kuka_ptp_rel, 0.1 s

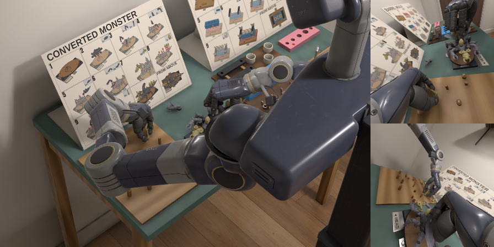R joints 81 43 -111 105 68 -34 -30, 432 -86 85, 19 31 -93, 61 71 36, 0, tips 21 44 80, 17 47 124, 6 44 75, -10 40 66, -22 39 60. L joints 27 63 -92 50 110 -56 -53, 540 74 29, -24 -10 -97, -40 92 0, 6, tips 15 -31 124, 15 -62 125, 6 -44 75, -10 -40 66, -22 -39 60. Torso joints 649. Base. Camera -402 787 1345, 50 -46 -73, -66 -75 1

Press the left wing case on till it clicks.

R: PTP_REL {A1 0.18, A2 0.54, A3 0.51, A4 1.00, A5 -0.02, A6 -0.70, A7 0.75}
L: PTP_REL {A1 0.16, A2 0.01, A3 -0.08, A4 0.30, A5 -0.08, A6 0.08, A7 0.15}
L: GRIP(6.6)
